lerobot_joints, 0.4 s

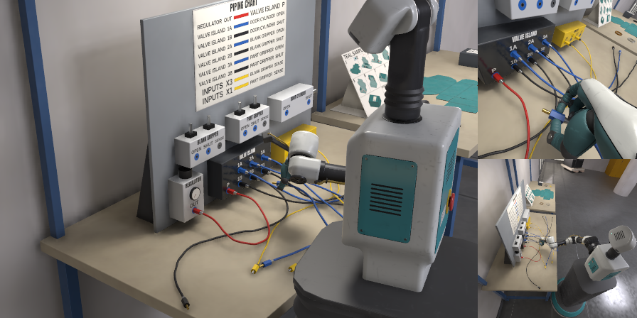R joints -9 45 113 5 -84 104, 407 -495 125, 34 5 -94, 14 -99 -1, 2, tips 18 34 106, 19 58 107, 7 45 62, -10 44 56, -22 42 51. Torso joints 414. Base. Camera -204 1094 963, 39 -83 -40, -91 -42 -1
{"j1.pos": -9.0, "j2.pos": 45.3, "j3.pos": 113.1, "j4.pos": 5.4, "j5.pos": -84.5, "j6.pos": 104.3, "grip.pos": 3, "thumb_x.pos": 18.4, "thumb_y.pos": 34.2, "thumb_z.pos": 105.9, "index_x.pos": 19.2, "index_y.pos": 57.9, "index_z.pos": 106.7, "middle_x.pos": 6.8, "middle_y.pos": 45.5, "middle_z.pos": 62.2, "ring_x.pos": -9.8, "ring_y.pos": 43.6, "ring_z.pos": 55.6, "little_x.pos": -22.2, "little_y.pos": 42.0, "little_z.pos": 50.6, "t1.pos": 414.0, "forward.pos": 0.0, "left.pos": 0.0, "turn_left.pos": 0.0}

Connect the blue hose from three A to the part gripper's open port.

{"j1.pos": -9.1, "j2.pos": 45.3, "j3.pos": 113.4, "j4.pos": 5.2, "j5.pos": -84.7, "j6.pos": 104.3, "grip.pos": 0, "thumb_x.pos": 19.6, "thumb_y.pos": 45.3, "thumb_z.pos": 99.8, "index_x.pos": 20.5, "index_y.pos": 48.8, "index_z.pos": 101.9, "middle_x.pos": 6.8, "middle_y.pos": 44.9, "middle_z.pos": 61.8, "ring_x.pos": -9.9, "ring_y.pos": 43.7, "ring_z.pos": 55.4, "little_x.pos": -21.9, "little_y.pos": 41.9, "little_z.pos": 50.8, "t1.pos": 414.1, "forward.pos": 11.4, "left.pos": -6.3, "turn_left.pos": -1.2}
